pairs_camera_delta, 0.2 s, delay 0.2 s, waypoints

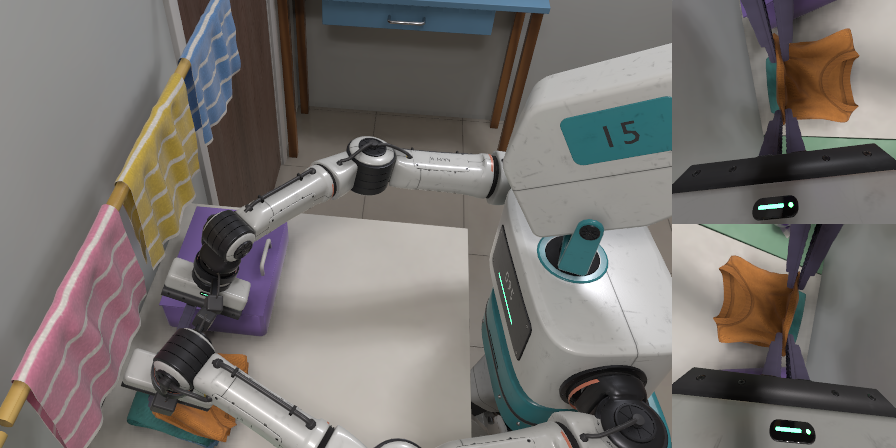R -263 207 1080, -40 73 55, -92 -34 -21, 8. L -284 286 1009, -35 44 82, 92 35 21, 7. Base. Camera 1054, 0 -67 -74

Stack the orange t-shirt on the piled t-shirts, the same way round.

R: position x=-31 y=+22 z=+34 rotation rx=+0.5 ry=-3.8 rz=+3.3 | L: position x=-32 y=+22 z=+35 rotation rx=+0.4 ry=-3.6 rz=+3.4 grip=-2 | base forward=+0 left=+0 turn_left=+0.0
